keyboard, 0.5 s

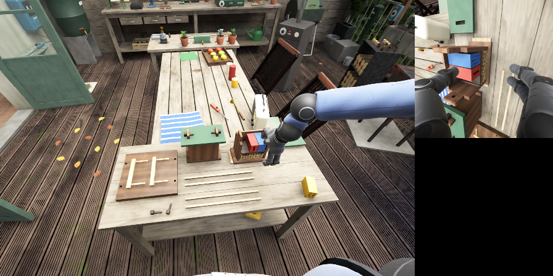R 282 684 559, -1 90 43, 8 43 -90, 107, tips 0 -66 177, 15 64 178, -15 64 178. Base. Camera 862, 0 73 68, 100 0 0

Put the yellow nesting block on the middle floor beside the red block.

> d103 f23 s79 k3 e8 l3
